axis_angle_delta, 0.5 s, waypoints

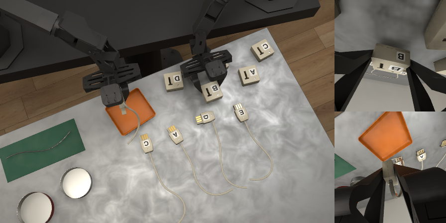R 377 -85 135, 39 6 -92, -2 100 6, 15. L 366 182 34, 56 7 -82, -12 99 0, 54. Camera 705 -3 1096, -27 4 -96, 22 98 -2

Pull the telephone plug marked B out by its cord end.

right position: -0.6 -0.1 -5.7; rotation: -0.32 -0.82 0.47 14.8; gripper: 1.0
left position: 0.1 0.1 -1.5; gripper: 4.9
